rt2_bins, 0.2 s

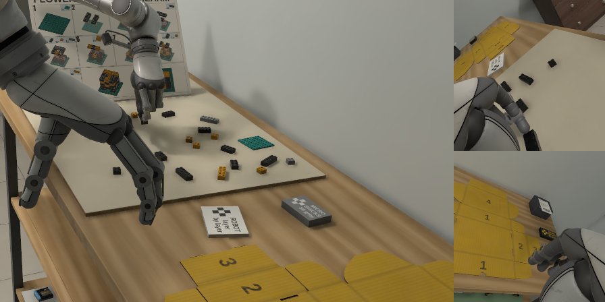R 492 -400 280, 0 0 -100, 100 0 0, 104, tips 9 -10 133, 25 112 135, 7 113 135, -11 113 131. L 440 433 63, 0 -2 -100, -35 94 -2, 25, tips 15 -20 122, 17 -76 124, 7 -47 73, -11 -44 65. Base. Camera 619 -997 598, 2 92 -39, 100 2 8

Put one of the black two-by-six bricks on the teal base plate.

0 128 128 128 128 128 128 0 128 128 128 128 128 128 128 128 128 128 128 128 166 130 134 128 129 139 230 128 127 128 128 129 128 128 128 126 128 127 126 128 128 128
